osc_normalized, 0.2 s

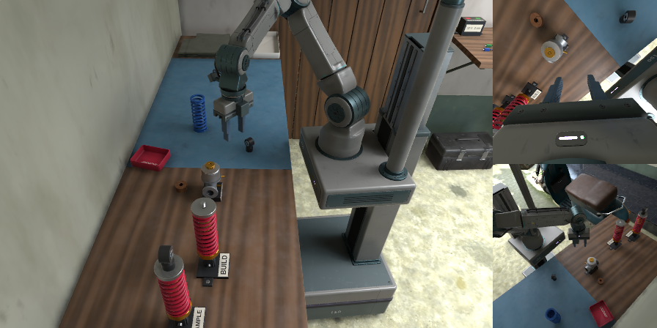R 433 118 1038, 0 0 -100, -75 -66 0, 49. Base. Camera 475 986 1662, -7 -75 -65, -100 9 0

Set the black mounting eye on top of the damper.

[-0.097, -0.299, -0.126, 0.004, 0.003, -0.023, 0.11, 0.000, 0.000, 0.000]
